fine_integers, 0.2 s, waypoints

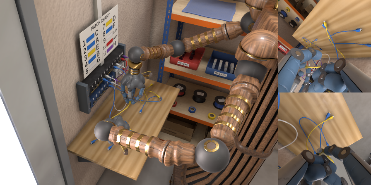R 608 250 276, 0 16 -99, -10 98 16, 0, tips 0 20 148, 10 1 180, 0 -24 110, -17 -1 183. L 579 452 264, 2 -68 -73, -2 73 -68, 0, tips 0 -21 148, 22 0 179, 0 24 105, -22 0 179. Base. Camera 266 1226 1254, 22 -72 -66, -94 -34 5
60782,24986,27642,-1536,31220,2492,0,0,1963,14757,1050,119,18017,7,-2358,10976,-1736,-144,18274,57885,45213,26409,-453,29167,-11502,0,0,-2110,14798,2189,-4,17879,0,2374,10500,-2206,-22,17881,0,0,0

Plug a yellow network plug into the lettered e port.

60851,25375,29793,-4008,30734,2247,0,0,2615,13975,-264,47,17297,9,-2558,11349,-423,-21,17632,57875,45223,26388,-454,29166,-11501,0,0,-2607,14057,2192,-4,17909,0,2543,11132,-2263,-23,17916,3,-2,3
